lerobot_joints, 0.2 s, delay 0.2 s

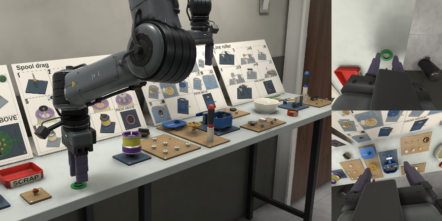R joints 84 62 -110 115 -67 -13 141, 379 -320 1033, 0 0 -100, 0 -100 0, 94. L joints -35 8 10 109 -39 -70 -66, 197 295 833, 0 0 -100, -99 17 0, 36. Torso joints 619. Camera -637 734 1254, 72 -64 -27, -66 -75 0
{"right_j1.pos": 83.8, "right_j2.pos": 61.7, "right_j3.pos": -110.4, "right_j4.pos": 114.7, "right_j5.pos": -67.5, "right_j6.pos": -13.2, "right_j7.pos": 140.9, "right_grip.pos": 100, "left_j1.pos": -35.1, "left_j2.pos": 7.9, "left_j3.pos": 9.8, "left_j4.pos": 108.8, "left_j5.pos": -39.0, "left_j6.pos": -70.4, "left_j7.pos": -66.0, "left_grip.pos": 38, "t1.pos": 618.8}

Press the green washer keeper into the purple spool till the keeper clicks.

{"right_j1.pos": 83.8, "right_j2.pos": 61.7, "right_j3.pos": -110.4, "right_j4.pos": 114.7, "right_j5.pos": -67.5, "right_j6.pos": -13.1, "right_j7.pos": 140.9, "right_grip.pos": 100, "left_j1.pos": -34.1, "left_j2.pos": 10.1, "left_j3.pos": 7.2, "left_j4.pos": 106.2, "left_j5.pos": -36.3, "left_j6.pos": -69.3, "left_j7.pos": -66.2, "left_grip.pos": 38, "t1.pos": 618.8}
